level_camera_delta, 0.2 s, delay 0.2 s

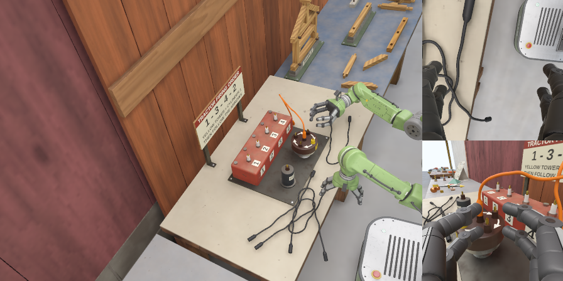R 259 1279 1253, -86 3 -51, -51 -1 86, 26, tips 19 -21 146, 18 21 146, -18 21 147, -18 -21 147. L 299 1358 901, -5 99 11, 94 8 -34, 126, tips 18 74 147, 18 -74 147, -18 -74 147, -18 74 147. Base. Camera 1423, -12 73 68, 99 16 0

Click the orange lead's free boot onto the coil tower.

R479549581521509485501t500500500i500500500m500500500r500500500 L499500501500500500500 B500500500
